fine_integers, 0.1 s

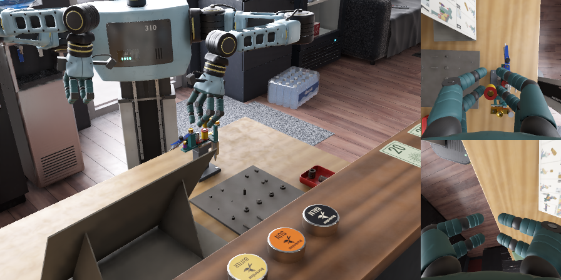R 429 -172 1120, 5 -20 -98, 96 26 0, 18, tips 19 -17 109, 19 17 109, -19 17 109, -19 -17 109. L 394 150 1021, 24 -32 -92, -82 -58 -1, 14, tips 19 16 131, 19 -14 130, -19 -17 130, -19 16 131. Base. Camera 1593 21 1639, -86 11 -49, 14 99 -3
42858,-17198,112029,18021,23609,-1914,1837,1857,-1714,10859,1857,1742,10877,-1857,1742,10922,-1857,-1721,10920,39358,15030,102079,25869,-13470,5417,1376,1873,1581,13069,1857,-1416,13011,-1857,-1725,13042,-1857,1607,13054,0,0,0

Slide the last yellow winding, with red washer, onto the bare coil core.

42875,-17213,112024,18019,23611,-1901,1836,1857,-1716,10854,1857,1747,10868,-1857,1760,10933,-1857,-1740,10932,36241,13236,102030,25815,-13486,5275,1344,1873,1577,13072,1857,-1411,13001,-1857,-1525,12980,-1857,1347,12974,1,0,0
